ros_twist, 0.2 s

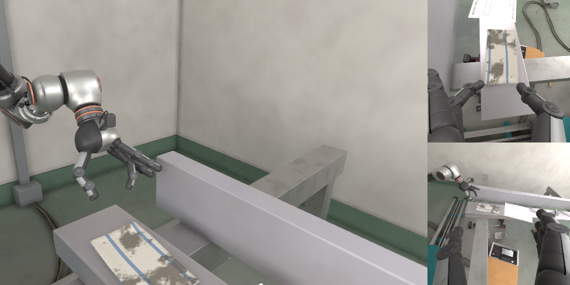R 530 -33 998, 17 89 -41, 96 -6 28, 126, tips 0 -75 145, 23 74 147, 0 74 147, -23 74 147. L 420 447 716, 65 -10 -76, -16 -99 0, 58, tips 0 42 145, 23 -102 130, 0 -34 147, -23 -102 130. Camera 971 112 1073, -60 71 -37, 74 66 7

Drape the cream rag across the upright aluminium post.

right_twist: {linear: {x: 0.000, y: 0.000, z: 0.000}, angular: {x: 0.00, y: 0.00, z: 0.00}}
right_gripper: {position: 0.126}
right_thumb: {thumb_x: 0.000, thumb_y: 0.000, thumb_z: 0.000}
right_index: {index_x: 0.000, index_y: 0.000, index_z: 0.000}
right_middle: {middle_x: 0.000, middle_y: 0.000, middle_z: 0.000}
right_ring: {ring_x: 0.000, ring_y: 0.000, ring_z: 0.000}
left_twist: {linear: {x: 0.022, y: -0.038, z: -0.062}, angular: {x: -0.02, y: 0.16, z: 0.19}}
left_gripper: {position: 0.045}
left_thumb: {thumb_x: 0.000, thumb_y: -0.007, thumb_z: -0.005}
left_index: {index_x: 0.000, index_y: 0.007, index_z: 0.000}
left_middle: {middle_x: 0.000, middle_y: 0.052, middle_z: -0.010}
left_ring: {ring_x: 0.000, ring_y: 0.007, ring_z: 0.000}
